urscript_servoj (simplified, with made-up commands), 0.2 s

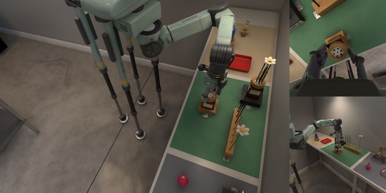R joints -57 104 71 119 69 99 123, 618 -35 102, 0 0 -100, -15 -99 0, 64. Torso joints 617. Base. Camera 830 -571 868, -47 36 -81, 73 68 -12
servoj([-0.9961, 1.8074, 1.2472, 2.0756, 1.2051, 1.7313, 2.1445])
rq_move(118)
set_torso([0.617])
set_base([0.000, 0.000, 0.0000])

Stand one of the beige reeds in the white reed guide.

servoj([-0.9950, 1.8160, 1.2342, 2.0668, 1.1927, 1.7405, 2.1460])
